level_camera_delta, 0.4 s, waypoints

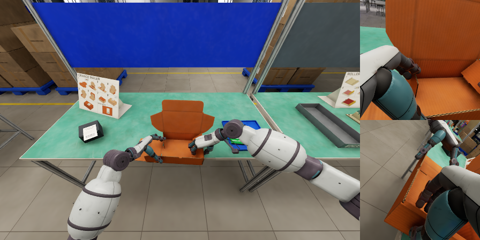R 114 636 367, -11 99 6, -99 -11 4, 40, tips 21 27 153, 29 87 154, 6 87 154. L -111 625 380, 67 74 9, 1 12 -99, 119, tips 21 11 153, 33 -128 154, 4 -129 154. Base. Head 0 45. Camera 691, 0 71 71, 100 0 0

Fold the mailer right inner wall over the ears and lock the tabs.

R504516499499504484474t501518496i500489497m500493499 L501504499498501500497t500499501i496501500m502501501 B500500500
